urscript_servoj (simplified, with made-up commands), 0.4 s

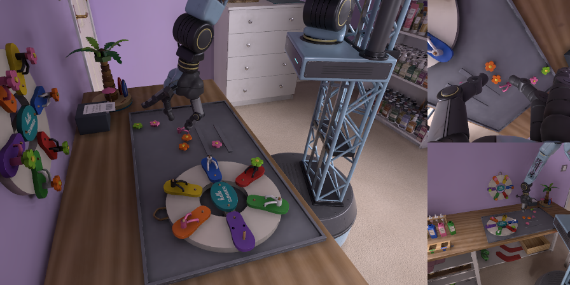R joints -47 37 -8 113 -12 24 78, 570 377 127, 20 -5 -98, 87 -44 20, 43, tips 0 -35 176, 30 120 161, 0 32 178, -30 125 156. Torso joints 518. Camera 416 1153 579, 5 -82 -57, -100 -6 1
servoj([-0.8288, 0.6396, -0.1459, 1.9792, -0.2112, 0.4169, 1.3690])
rq_move(183)
set_thumb([0.000, -0.035, 0.176])
set_index([0.030, 0.120, 0.161])
set_middle([0.000, 0.032, 0.178])
set_ring([-0.030, 0.125, 0.156])
set_torso([0.518])

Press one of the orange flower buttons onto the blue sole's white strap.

servoj([-0.6353, 0.7329, 0.0159, 1.8993, -0.0435, 0.4943, 1.1307])
rq_move(181)
set_index([0.030, 0.126, 0.156])
set_middle([0.000, 0.033, 0.178])
set_ring([-0.030, 0.125, 0.157])
